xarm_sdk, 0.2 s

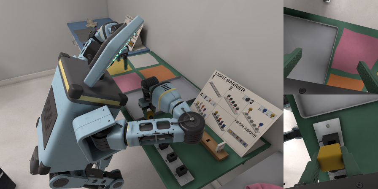R 364 -97 113, 0 -1 -100, 100 0 0, 39. L 346 236 284, 1 0 -100, 1 100 0, 110. Base. Camera 4 -721 830, 35 70 -62, 89 -45 0
right.set_servo_cartesian([363.9, -96.7, 113.4, -179.8, 0.7, 89.8])
right.set_gripper_position(304)
left.set_servo_cartesian([345.7, 236.0, 283.8, -179.7, 0.4, 179.6])
left.set_gripper_position(850)
base.move(0.0, 0.0, 0.0)

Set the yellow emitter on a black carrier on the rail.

right.set_servo_cartesian([363.9, -96.7, 107.4, -179.8, 0.7, 89.8])
right.set_gripper_position(260)
base.move(0.0, 0.1, 0.0)
